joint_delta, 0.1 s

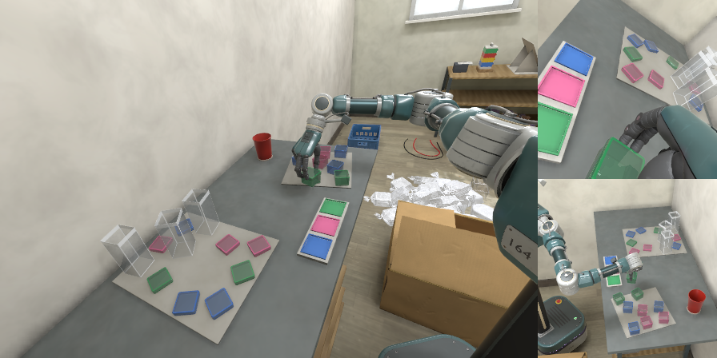R joints 109 117 -103 97 114 -76 -59, 300 -525 103, -1 2 -100, 79 62 0, 49, tips 16 14 124, 24 78 125, 6 78 125, -10 42 56, -22 42 51. Torso joints 607. Base. Camera 482 177 577, -4 -83 -56, -98 14 -13

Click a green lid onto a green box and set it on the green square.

R501524472603504497477485t504546484i497477494m500476492r500500500l500500500 B500500500
